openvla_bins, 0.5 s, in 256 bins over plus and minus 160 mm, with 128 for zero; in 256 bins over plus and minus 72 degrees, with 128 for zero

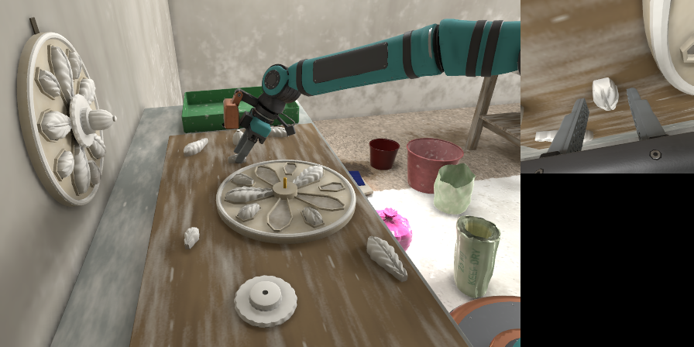R -58 -54 997, -51 77 37, 12 49 -86, 46. Camera 488, -4 -86 -50

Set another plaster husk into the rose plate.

128 129 128 128 128 128 0
